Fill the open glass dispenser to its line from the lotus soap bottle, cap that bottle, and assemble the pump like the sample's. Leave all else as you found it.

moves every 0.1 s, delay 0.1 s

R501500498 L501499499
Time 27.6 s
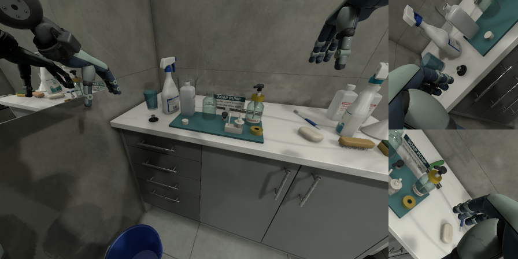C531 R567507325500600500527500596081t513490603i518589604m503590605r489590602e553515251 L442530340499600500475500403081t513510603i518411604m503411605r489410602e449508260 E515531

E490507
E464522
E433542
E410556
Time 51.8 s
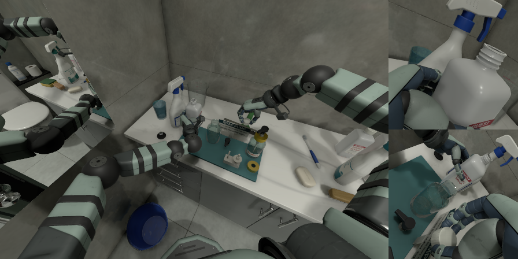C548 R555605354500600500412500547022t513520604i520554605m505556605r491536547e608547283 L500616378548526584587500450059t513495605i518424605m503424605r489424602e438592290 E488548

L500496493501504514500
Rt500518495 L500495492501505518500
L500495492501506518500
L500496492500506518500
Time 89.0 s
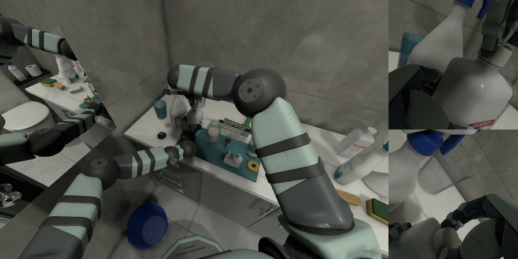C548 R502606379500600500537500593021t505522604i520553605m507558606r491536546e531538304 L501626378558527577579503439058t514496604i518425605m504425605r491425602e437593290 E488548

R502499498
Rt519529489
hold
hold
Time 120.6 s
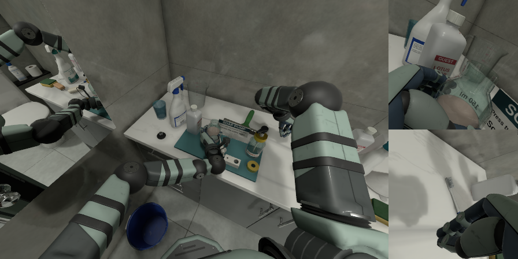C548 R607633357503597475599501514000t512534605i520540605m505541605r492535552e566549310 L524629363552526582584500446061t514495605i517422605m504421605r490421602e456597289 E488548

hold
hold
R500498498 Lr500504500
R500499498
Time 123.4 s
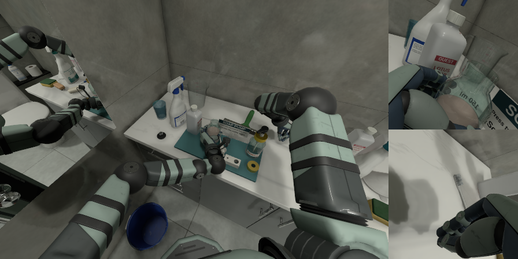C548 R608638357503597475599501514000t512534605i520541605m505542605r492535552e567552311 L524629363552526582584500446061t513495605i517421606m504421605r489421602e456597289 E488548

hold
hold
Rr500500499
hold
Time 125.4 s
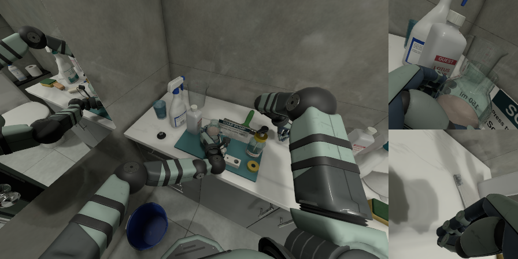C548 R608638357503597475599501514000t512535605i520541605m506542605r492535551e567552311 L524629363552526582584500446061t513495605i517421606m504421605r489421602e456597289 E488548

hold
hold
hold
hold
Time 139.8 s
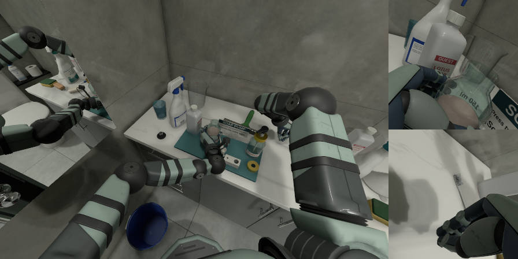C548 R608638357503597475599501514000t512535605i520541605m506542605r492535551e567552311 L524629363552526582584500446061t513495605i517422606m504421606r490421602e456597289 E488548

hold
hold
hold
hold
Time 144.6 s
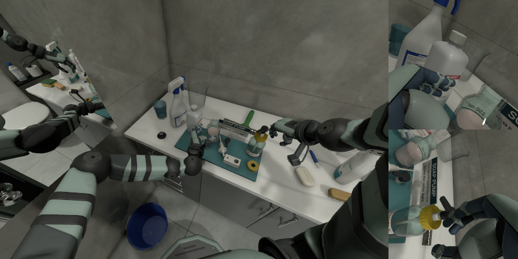C548 R571596326522595521458490590024t513521604i520558605m506557605r492534555e545502261 L515622356572526564567500425081t513509604i517416606m503412605r489412602e434587292 E488548

R458508516509473487500e486508517
R460518513509474487500
R463527509509474487500
R466533506510473486500
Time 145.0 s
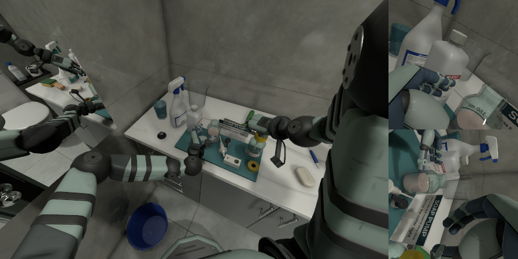C548 R554598333528586543425492566024t513521604i520558605m506557605r492534555e537505268 L516622356572526564567500425081t513509604i517416606m503412605r489412602e434587292 E488548

R470538502510473486500
R474541499509473486500
R478542496509473486500
R481542493509474486500
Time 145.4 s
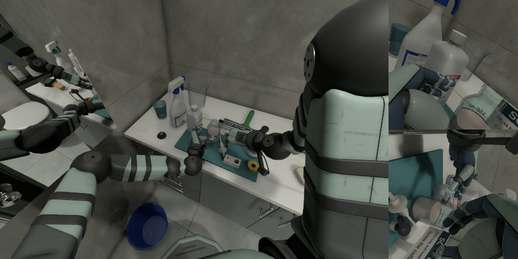C548 R541613336524573564406502533024t512521604i520558605m506557605r492534555e543513285 L516622356572526564567500425081t513509604i517416606m503412605r489412602e434587291 E488548

R485537492508477488500e520539540
R489530493507481490500e514534530
R493519495505487493500
R497508496
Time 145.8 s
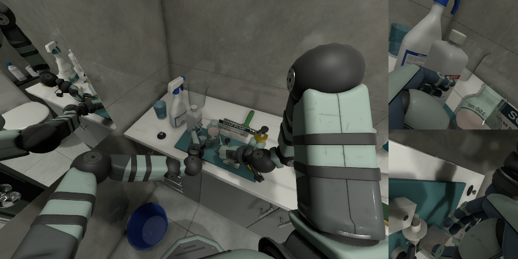C548 R535628334513562577402517502024t512521604i520558605m506557605r492534555e552528301 L515622356572526564567500425081t513509604i517416606m503412605r489412602e434587291 E488548

hold
R499499498
hold
R500503501501499500500
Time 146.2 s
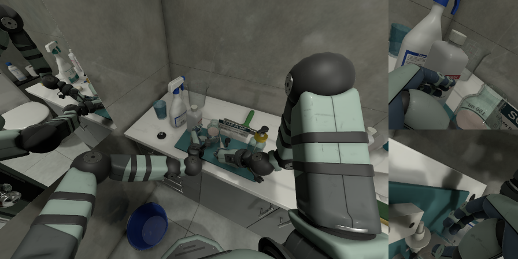C548 R534631333511560579402520498024t512521604i520558605m506557605r492534555e554531303 L516622356572526564567500425081t513509604i517416606m503412605r489412602e434587291 E488548

R500510504504499500500
R501515507505499500500
R502517508
R501514507
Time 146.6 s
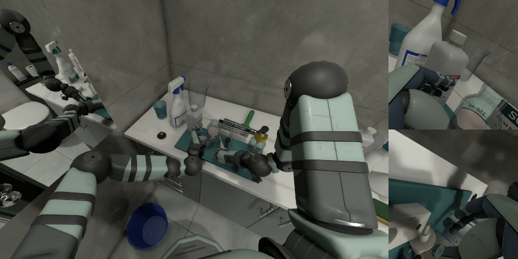C548 R534634335510557582402520498024t512521604i520558605m506557605r492534555e558537306 L516622356572526564567500425081t513509604i517416606m503412605r489412602e434587291 E488548

R500511504
R499507502
R499504501
R500503500
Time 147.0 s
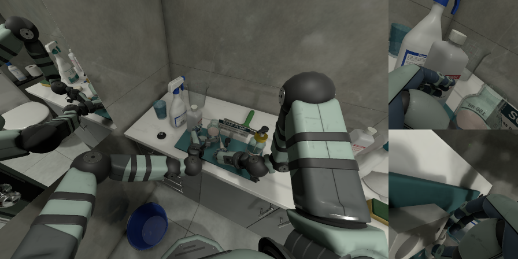C548 R535639338510556582402521498024t512521604i520558605m506557605r492534555e558542309 L516622356572526564567500425081t513509604i517415606m503412605r489412602e434587291 E488548

R500501500
hold
hold
hold
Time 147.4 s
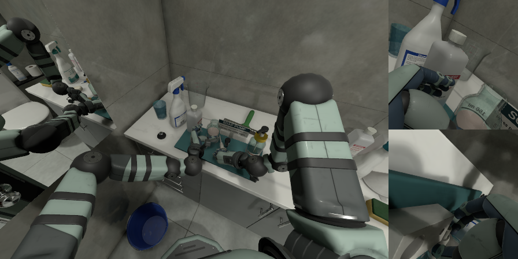C548 R535640339510556582402520498024t512521604i520558605m506557605r492534555e558543309 L516622356572526564567500425081t513509604i517415606m503412605r489412602e434587291 E488548

hold
hold
hold
hold
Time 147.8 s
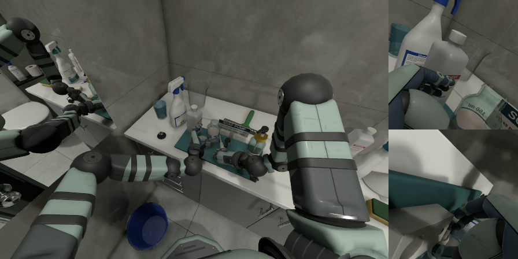C548 R535640339510556582402520498024t512521604i520558605m506557605r492534555e558543309 L516622356572526564567500425081t513509604i517415605m503412605r489412602e434587291 E488548

hold
Rt500503500i500497500m500497500
R500500499t500505500i500495500m500495500
R500501499t500505500i500495500
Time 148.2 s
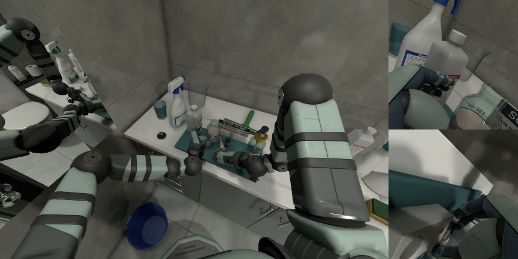C548 R535640339510556582402520498023t512522604i520557605m506557605r492534555e558543309 L516622356572526564567500425081t513509604i517415605m503412605r489412602e434587291 E488548

R500501499t500504500i500495500m500495500
Rt500504500i500495500m500495500
R499498499t500499500i500495500m500495500
Ri500494500m500497500
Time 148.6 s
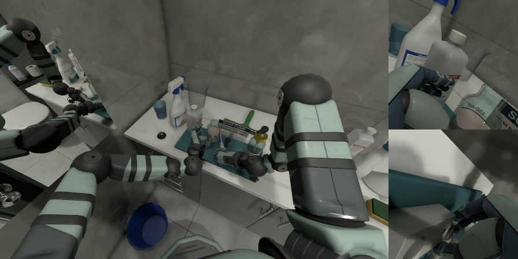C548 R535641339510556582402520498013t512526605i520551606m506551605r492534555e558543310 L516622356572526564567500425081t513509604i517414605m503412605r489412602e434587291 E488548

R500497499t501505499i500498499m500498499
R500495496t501514496i499497498m499497498r500500498
R500492493t502520493i499495497m499494496
R500486490t501514496i499495498m499494497r500500497
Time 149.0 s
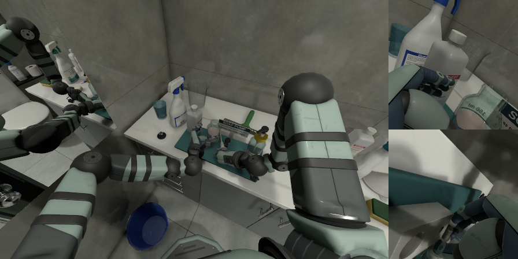C548 R535640338510556582402521498011t512526605i520549605m506549605r492534555e558542309 L516622356572526564567500425081t513509604i517414605m503412605r489412602e434587291 E488548

R501480488i499493497
R501477487t501511497r500500498
R500479488r500500498
R499487492
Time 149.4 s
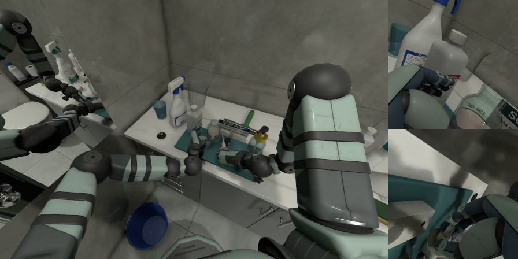C548 R535632334510556582402520498009t512528604i520549605m505549605r492534552e560535305 L516622356572526564567500425081t513509604i517414605m503412605r489412602e434587291 E488548

Ri499494498r500500498
hold
Rr500500498
hold
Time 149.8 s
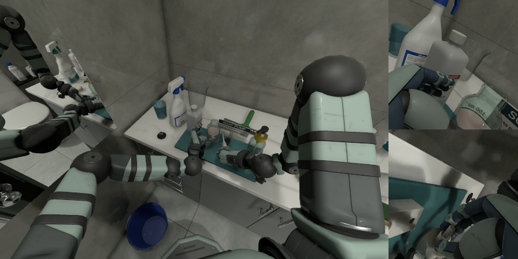C548 R535629333510556582402520498009t512528604i520549605m505549605r492534550e560532304 L516622356572526564567500425081t513509604i517414605m503412605r489412602e434587291 E488548

hold
R498486498494502502500r500501499
R497474498488504504500e460460470
R496466498485505505500t501513495i498493498r500501499
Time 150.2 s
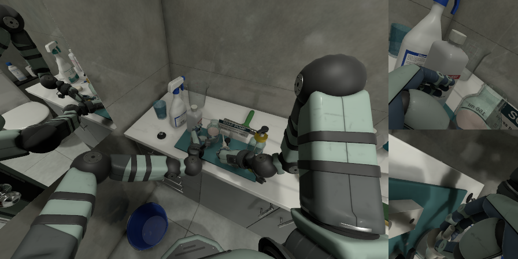C548 R535628333509559580402519498009t512528604i520549605m505549605r492534549e557529301 L515622356572526564567500425081t513509604i517414605m503412605r489412602e434587291 E488548

R495465498484506505500r500501499
R497465501483506505500
R497466502483506505500t501513496r500501499
R497466503483506505500
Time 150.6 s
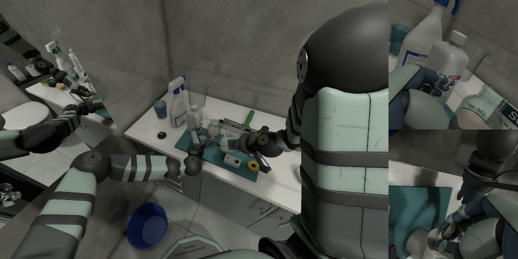C548 R533614332509576564401511501009t512528604i520550605m505549605r492535547e542513284 L516622356572525564567500425081t513509604i517414605m503412605r489412602e434587292 E488548

R496466504483506505500
R495466505484506505500
R494466506484506506500
R494467508483506506500
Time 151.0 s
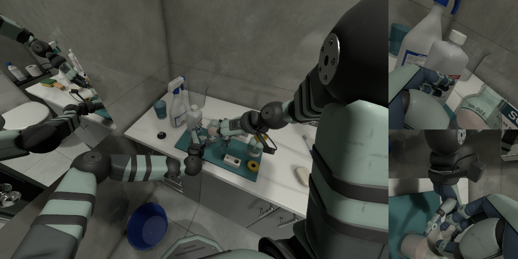C548 R532600334508590544400505506009t512528604i520550605m505549605r492536547e539507273 L516622356572526564567500425081t513509604i517414605m503412605r489412602e434587292 E488548

R494468510483506506500e513500505
R493470513484505506500
R493472517484505506500
R493475521484506506500
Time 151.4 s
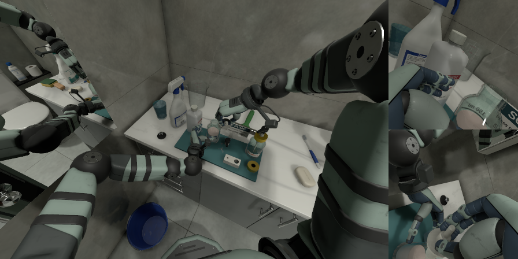C548 R529588337502598520401500513009t512528604i520550605m505549605r492536547e544506273 L516622356572526564567500425081t513509604i517414605m503412605r489412602e434587292 E488548

R493479524483506506500
R493484528483505506500
R493490531484505506500
R495496533484506506500
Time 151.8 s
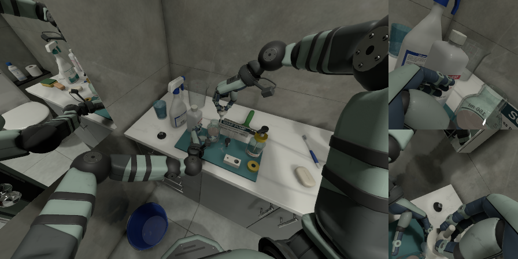C548 R526579347495600496402496521009t512528604i520550605m505549605r492536547e557512284 L516622356572526564567500425081t513509604i517414605m503412605r489412602e434587292 E488548

R495500532484505506500
R497503530485505506500
R500503527487505505500
R502501515492504503500
